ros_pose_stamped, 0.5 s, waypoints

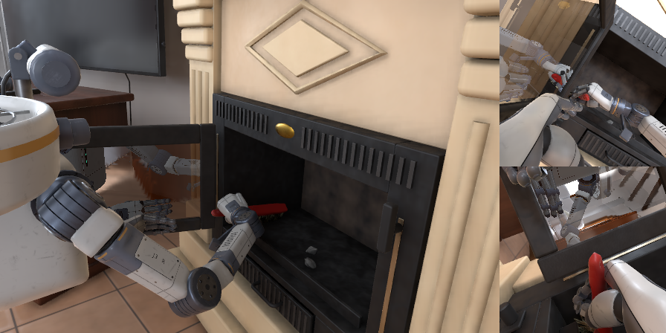R 552 39 48, 55 53 -65, -10 81 57, 0, tips 15 44 123, 21 51 125, 4 47 123, -12 46 120, -27 51 108. L 313 37 54, 49 -85 -18, -85 -42 -31, 96, tips 15 12 123, 21 -106 124, 4 -106 125, -13 -107 122, -28 -104 102. Camera -77 -804 556, 61 73 -31, 78 -63 4
right_pose: {position: {x: 0.5521, y: 0.0388, z: 0.0477}, orientation: {x: 0.039, y: 0.907, z: 0.303, w: 0.288}}
right_gripper: {position: 0.0000}
right_thumb: {thumb_x: 0.0152, thumb_y: 0.0444, thumb_z: 0.1228}
right_index: {index_x: 0.0209, index_y: 0.0510, index_z: 0.1250}
right_middle: {middle_x: 0.0039, middle_y: 0.0474, middle_z: 0.1226}
right_ring: {ring_x: -0.0123, ring_y: 0.0458, ring_z: 0.1202}
right_little: {little_x: -0.0274, little_y: 0.0512, little_z: 0.1081}
left_pose: {position: {x: 0.3125, y: 0.0375, z: 0.0539}, orientation: {x: 0.593, y: -0.488, z: 0.598, w: 0.229}}
left_gripper: {position: 0.0960}
left_thumb: {thumb_x: 0.0150, thumb_y: 0.0120, thumb_z: 0.1231}
left_index: {index_x: 0.0211, index_y: -0.1057, index_z: 0.1242}
left_middle: {middle_x: 0.0040, middle_y: -0.1062, middle_z: 0.1253}
left_ring: {ring_x: -0.0125, ring_y: -0.1069, ring_z: 0.1215}
left_little: {little_x: -0.0281, little_y: -0.1044, little_z: 0.1022}

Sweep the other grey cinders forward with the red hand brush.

right_pose: {position: {x: 0.5513, y: -0.0381, z: 0.0477}, orientation: {x: 0.008, y: 0.942, z: 0.175, w: 0.285}}
right_thumb: {thumb_x: 0.0216, thumb_y: 0.0639, thumb_z: 0.1142}
right_index: {index_x: 0.0191, index_y: 0.0314, index_z: 0.1149}
right_middle: {middle_x: 0.0044, middle_y: 0.0453, middle_z: 0.1212}
right_ring: {ring_x: -0.0116, ring_y: 0.0441, ring_z: 0.1196}
right_little: {little_x: -0.0264, little_y: 0.0508, little_z: 0.1083}
left_pose: {position: {x: 0.3125, y: 0.0374, z: 0.0540}, orientation: {x: 0.593, y: -0.488, z: 0.599, w: 0.229}}
